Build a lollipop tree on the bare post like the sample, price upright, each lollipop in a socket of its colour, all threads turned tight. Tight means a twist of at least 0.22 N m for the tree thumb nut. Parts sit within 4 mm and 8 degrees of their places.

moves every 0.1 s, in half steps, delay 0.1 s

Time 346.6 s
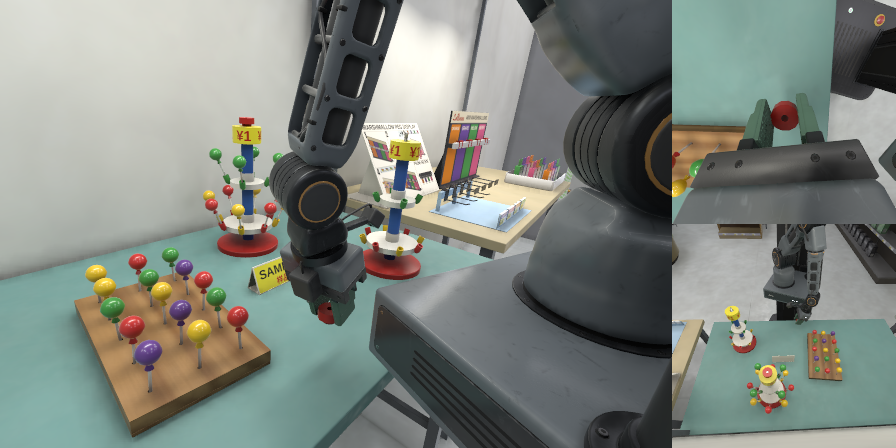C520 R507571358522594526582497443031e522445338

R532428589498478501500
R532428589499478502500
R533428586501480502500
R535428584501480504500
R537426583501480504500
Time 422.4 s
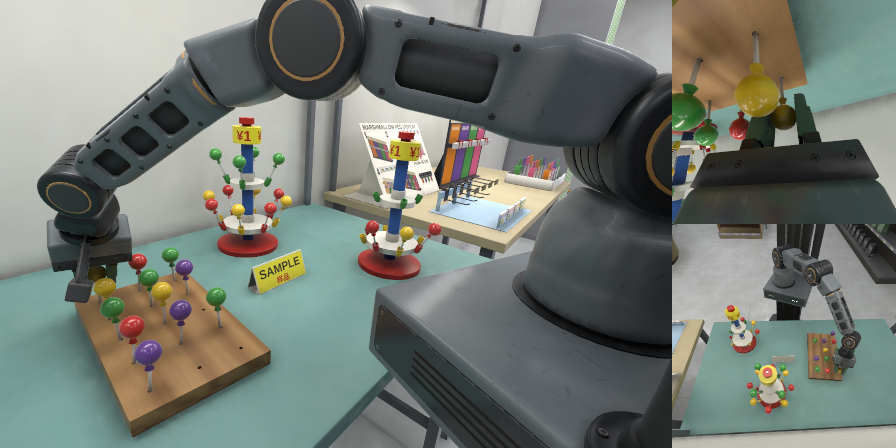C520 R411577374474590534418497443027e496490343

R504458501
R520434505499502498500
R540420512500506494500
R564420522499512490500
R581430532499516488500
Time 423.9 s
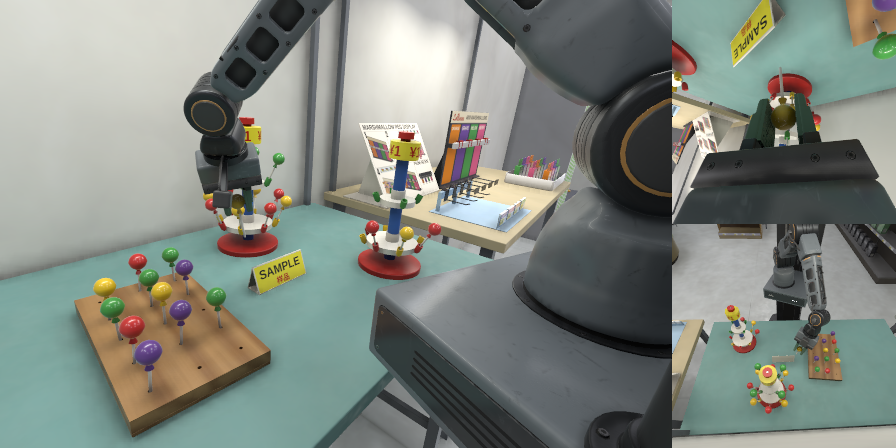C520 R465552407508590543406521472027e520453356

R597512570505512486500
R596510566505512488500
R598508565505512488500
R601504562505514488500
R601502560505516488500
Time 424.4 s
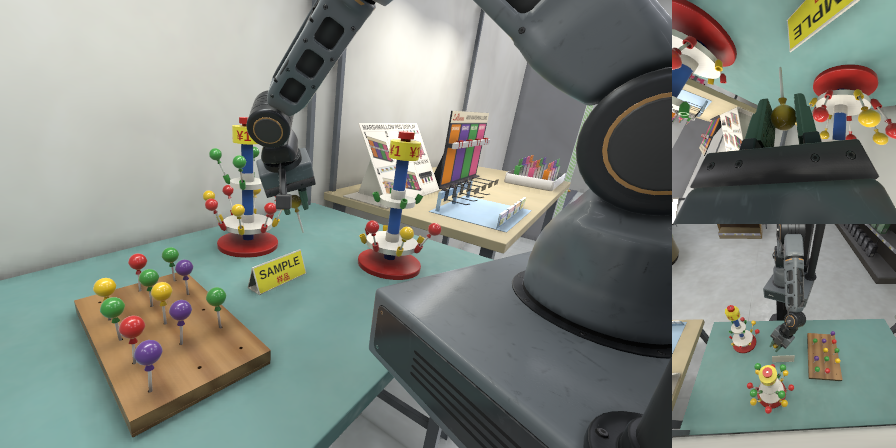C520 R488555422520587545407531482027e526452363

R598502557505516488500
R587502547504514491500
R573506534504512493500
R551510520
R530514511501504498500
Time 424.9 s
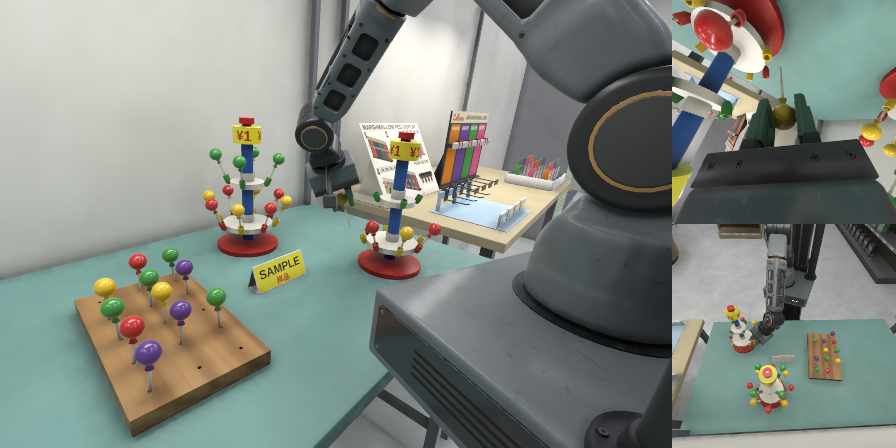C520 R512556436534583545408540496027e534452372

R512510505
hold
R500500500
hold
hold
R504508499498500501500
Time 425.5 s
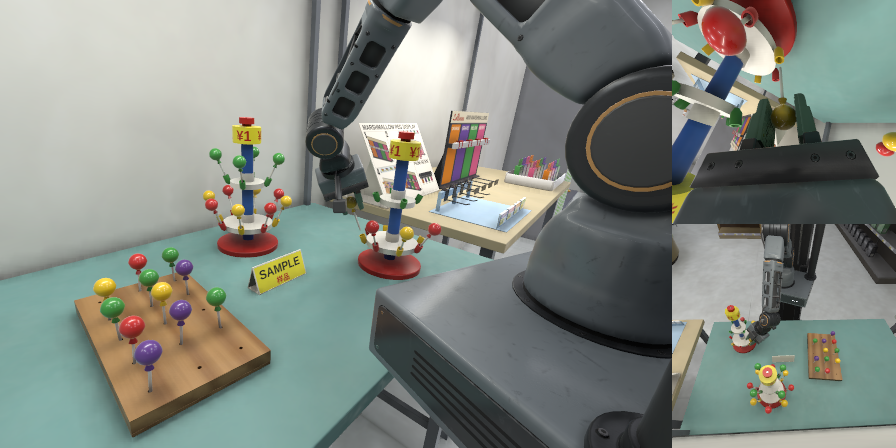C520 R515558437535582545409541497027e534453372

R508518498496502499500
R512526499
R511528501
R511524501
R508520500
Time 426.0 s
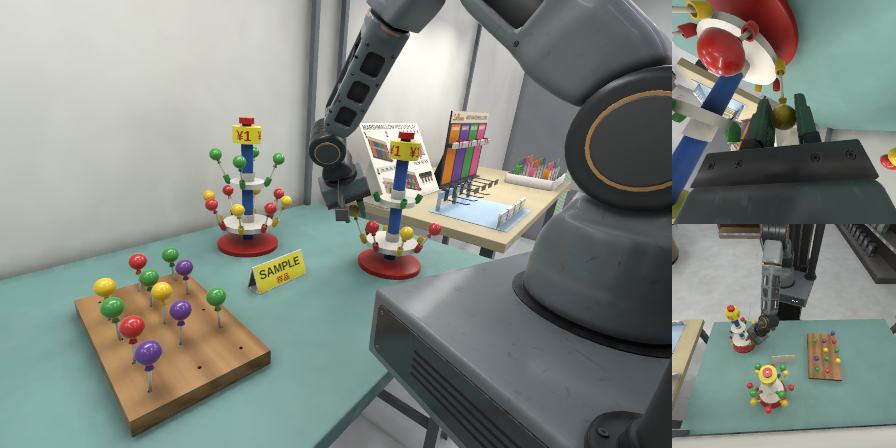C520 R517564437536583543409541497027e533456375

R504510501
R502504499
hold
hold
R500500500500500500517
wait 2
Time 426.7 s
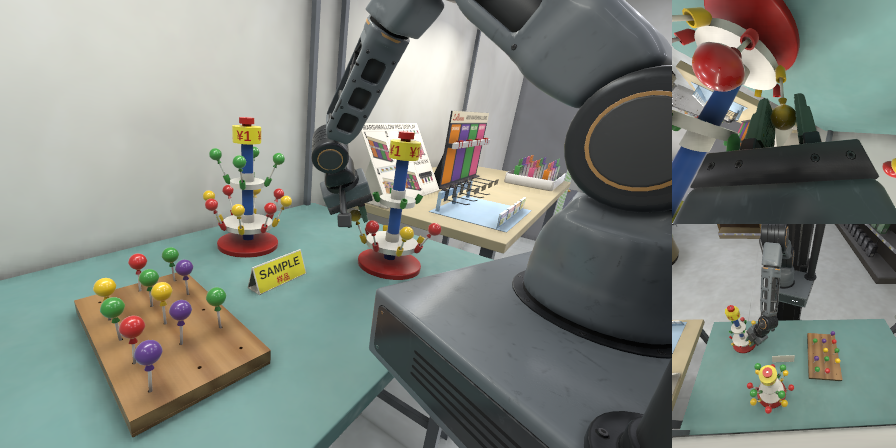C520 R518565437536583543409541497027e533457376

hold
hold
hold
R499498498
R494484493
R485470483
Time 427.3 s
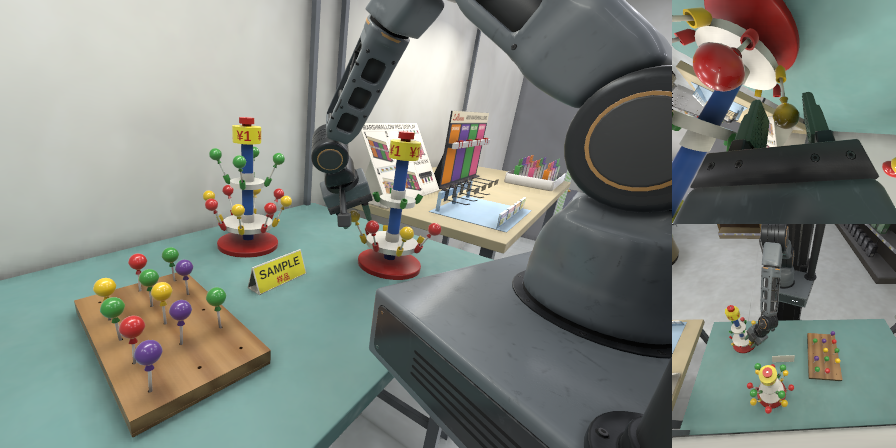C520 R518565437536583543409541497044e533457376

R470460465496498501500
R457458447494496502500
R442472430491492504500
R435492420487490506500
R430504417483488507500
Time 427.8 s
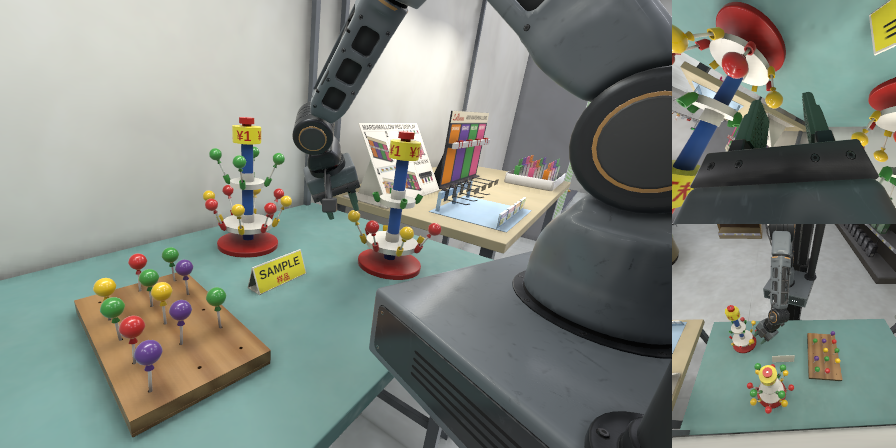C520 R508556424532586540408539491044e532450367

R430510415483486507500
R428512414484486508500
R428512416484488508500
R430512417486488508500
R429514413486488508500
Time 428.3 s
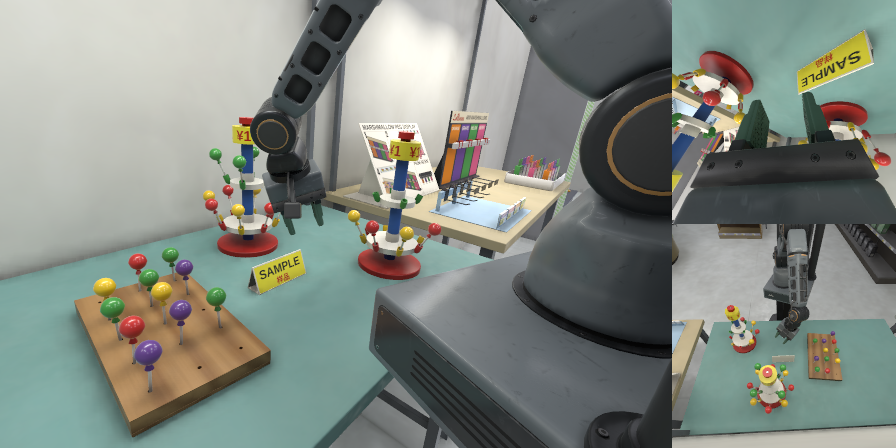C520 R489559402523592531408531476044e526449358

R429512413486488508500
R429510413485488506500
R432506415485488506500
R432504415486488508500
R431502413486486508500
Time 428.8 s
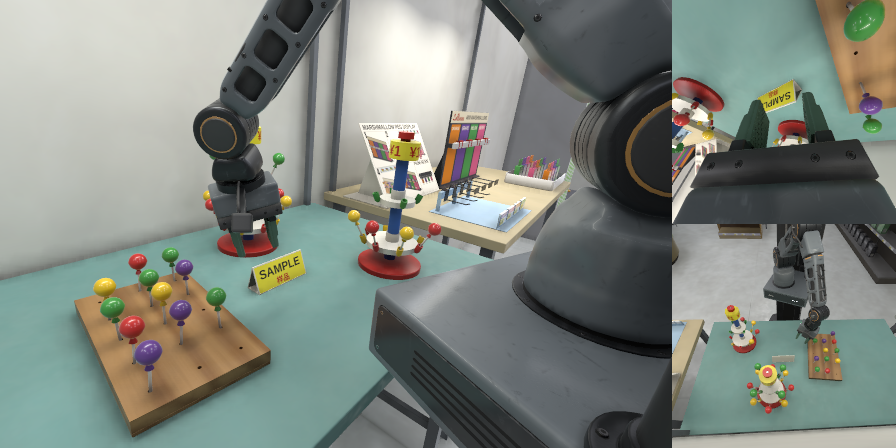C520 R470561378513597520410521461044e518451347

R431502413484486508500
R431502413484488508500
R431502413484488508500
R433506412486486508500
R437508419486488508500
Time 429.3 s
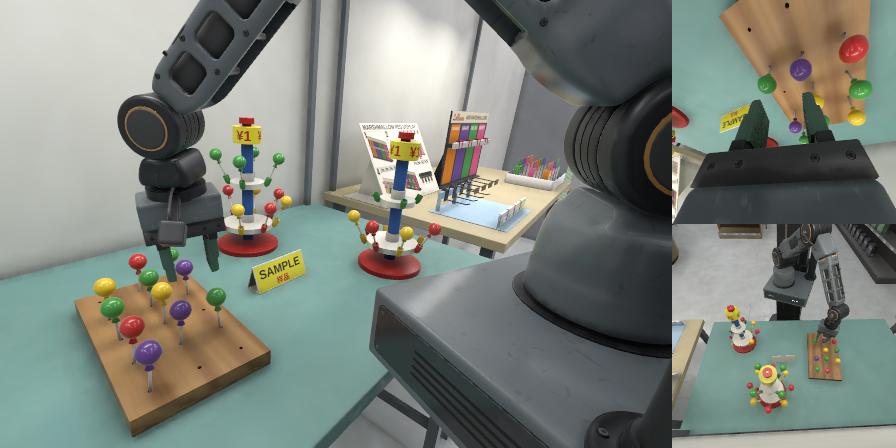C520 R454562357506599509414510450044e513454341

R446514429486490508500
R457518445489492507500
R472520466493494506500
R485518483
R494510493
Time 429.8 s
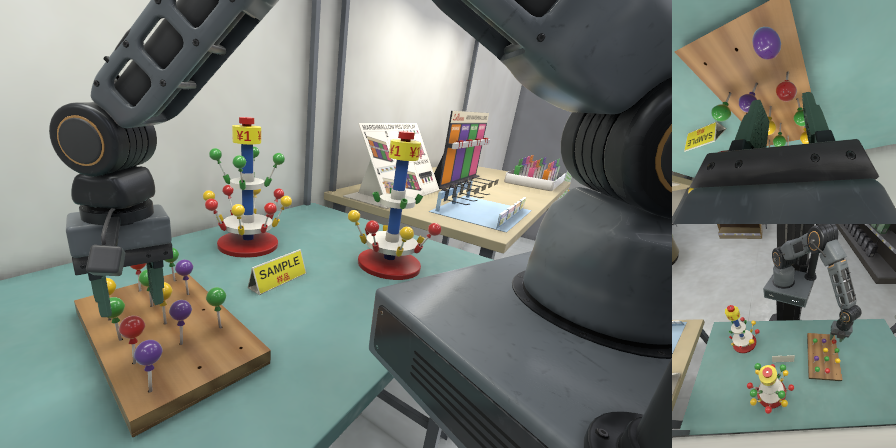C520 R443566342500600501418500443044e507461335

R499504498
hold
hold
R501514502
R502530501
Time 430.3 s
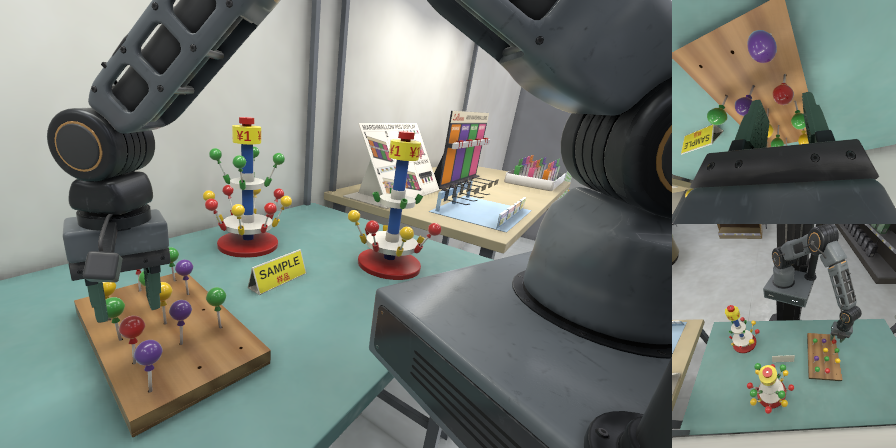C520 R443567342500600500418500443044e507461335

R502542501
R501542502
R500534500
R500524500
R500510500
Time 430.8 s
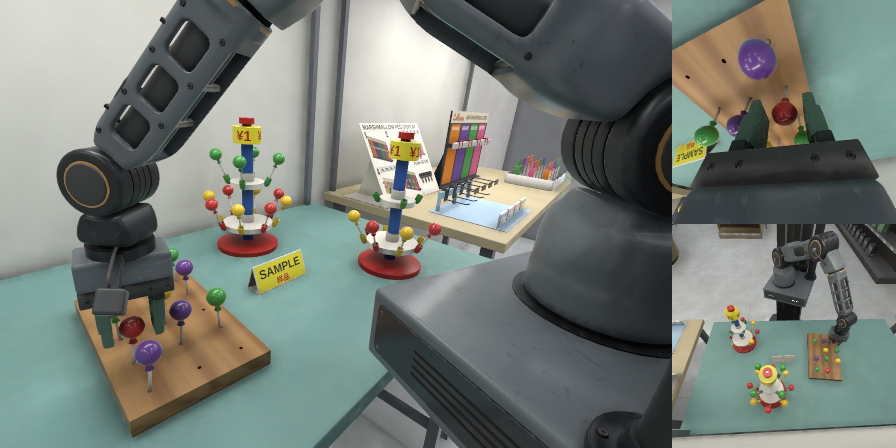C520 R443576342500600500418500443044e503467335

hold
R500500500
hold
R500500500500500500478
hold
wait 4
